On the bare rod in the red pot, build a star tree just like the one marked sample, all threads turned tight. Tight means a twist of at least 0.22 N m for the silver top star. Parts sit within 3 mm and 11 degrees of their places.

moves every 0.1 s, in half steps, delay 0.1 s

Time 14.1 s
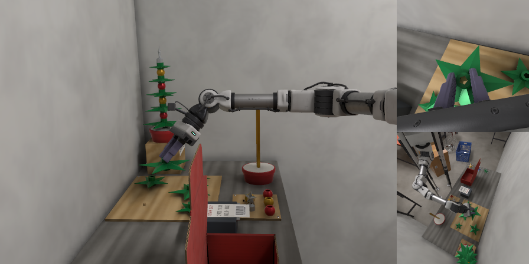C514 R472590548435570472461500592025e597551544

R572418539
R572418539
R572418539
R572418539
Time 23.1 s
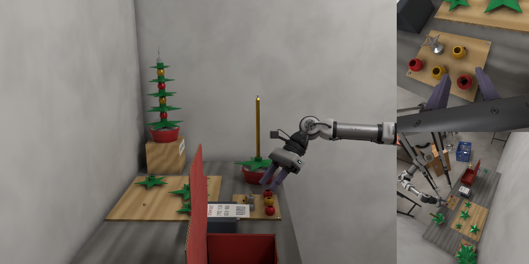C514 R549617544435571472461500592044e672576527

R500500500
hold
hold
R497500501
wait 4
R501504498
R501510498
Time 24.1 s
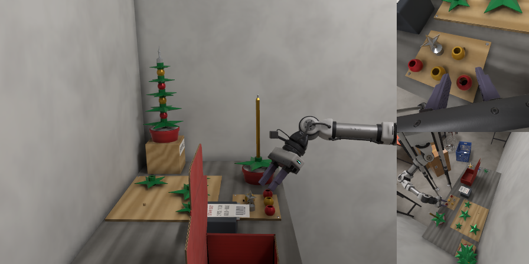C514 R548617544435571472461500592044e671576527

R499512497
R499512497
R501510498
R500510500
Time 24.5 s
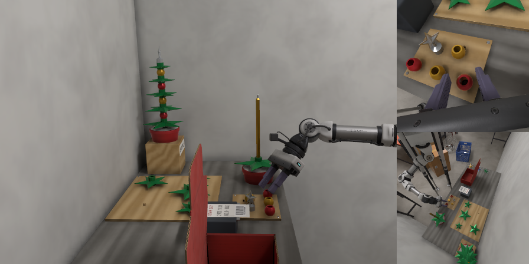C514 R548619543435571472461500592044e671577527

R500512500
R500512500
R500510500
R500510500
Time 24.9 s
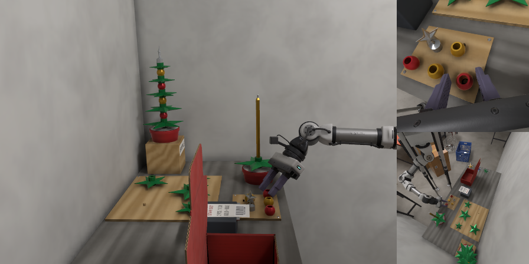C514 R548621543435571472461500592044e671578526

R500512500
R500510500
R500506500
hold
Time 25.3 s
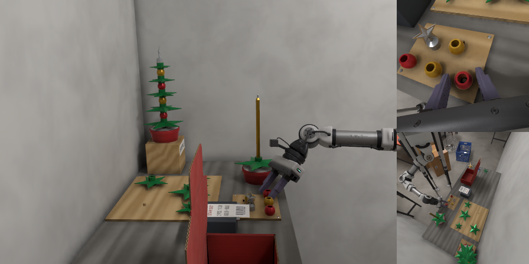C514 R548624543435571472461500592044e671579526

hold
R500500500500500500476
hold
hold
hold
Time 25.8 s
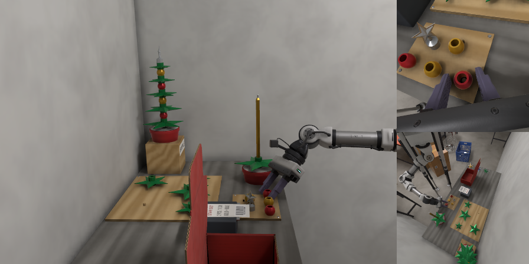C514 R548624543435571472461500592037e671579526

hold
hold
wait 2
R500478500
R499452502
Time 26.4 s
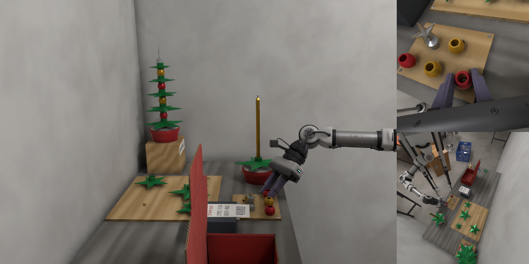C514 R548624543435571472461500592030e671579526

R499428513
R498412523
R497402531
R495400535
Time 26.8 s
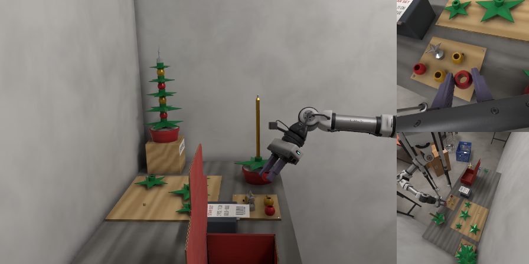C514 R548607546435571473461500592031e671572529

R494402537
R496402538
R496402538
R495402540
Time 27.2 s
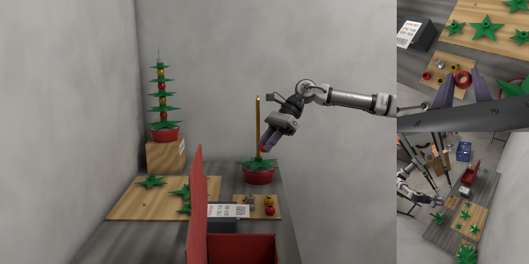C514 R547589553435571472461500592030e668561534

R496404542
R497406545
R498406548
R499408552
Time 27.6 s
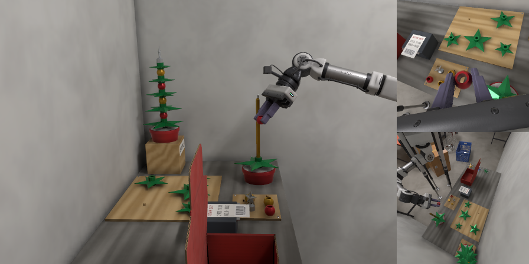C514 R547566564435571472461500592030e663550539

R502414560
R503424567
R506444570
R506466569
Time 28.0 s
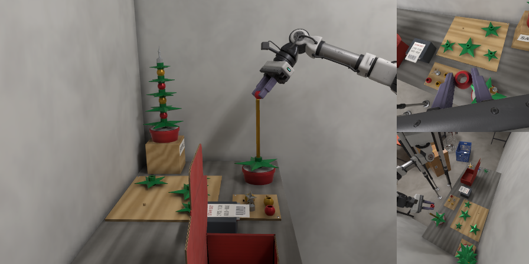C514 R547548577435571472461501592030e656539543

R505488557
R503500538
R500504520
hold
